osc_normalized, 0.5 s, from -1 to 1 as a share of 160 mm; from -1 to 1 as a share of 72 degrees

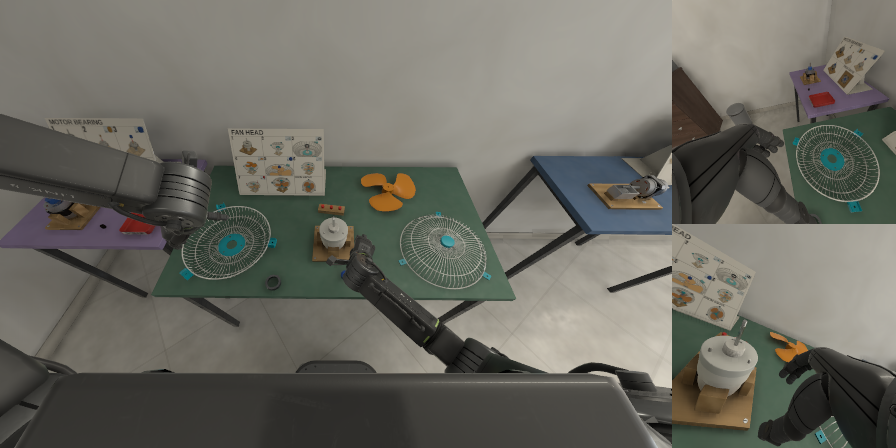R 490 -61 160, 30 14 -95, 89 -40 22, 56, tips 13 5 105, 20 73 106, 5 73 105, -8 34 56, -18 33 50. L 403 286 432, 48 -10 -87, 20 -95 22, 81, tips 13 10 103, 18 -89 104, 3 -89 105, -11 -90 102, -24 -88 86. Base. Head 0 54. Camera 126 1 821, 58 0 -81, 0 -100 0

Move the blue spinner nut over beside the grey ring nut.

[-0.129, 0.134, -0.499, -0.096, 0.185, 0.067, -0.40, 0.000, 0.000, 0.000, 0.000, 0.000, 0.000, 0.000, 0.000, 0.000, 0.000, 0.000, 0.000, 0.000, 0.000, 0.000, 0.000, 0.000, 0.000, 0.000, 0.000, 0.000, -1.00, 0.000, 0.000, 0.000, 0.000, 0.000, 0.000, 0.000, 0.000, 0.000, 0.000, 0.000, 0.000, 0.000, 0.000, 0.000, 0.000, 0.000, 0.000, 0.000, 0.000]
